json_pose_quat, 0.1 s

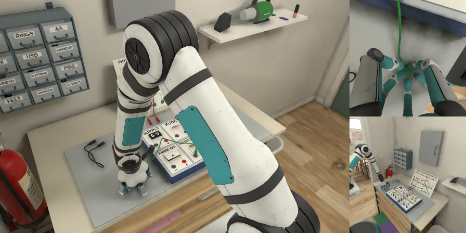R 533 64 19, 25 -16 -96, -80 52 -30, 36, tips 0 -27 132, 14 -3 143, 15 21 133, -15 21 133, -10 -2 139. Base. Camera -35 255 811, 66 -41 -63, -52 -85 1
{"arm": {"position": [0.533, 0.064, 0.019], "rotation": [0.071, -0.470, 0.870, -0.132], "gripper": 0.036, "thumb": [0.000, -0.027, 0.132], "index": [0.014, -0.003, 0.143], "middle": [0.015, 0.021, 0.133], "ring": [-0.015, 0.021, 0.133], "little": [-0.010, -0.002, 0.139]}, "base": [0.000, 0.000, 0.000]}

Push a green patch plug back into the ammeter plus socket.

{"arm": {"position": [0.535, 0.065, 0.015], "rotation": [0.073, -0.470, 0.870, -0.129], "thumb": [0.000, -0.026, 0.132], "index": [0.021, -0.006, 0.143], "ring": [-0.016, 0.022, 0.132], "little": [-0.017, -0.005, 0.139]}}
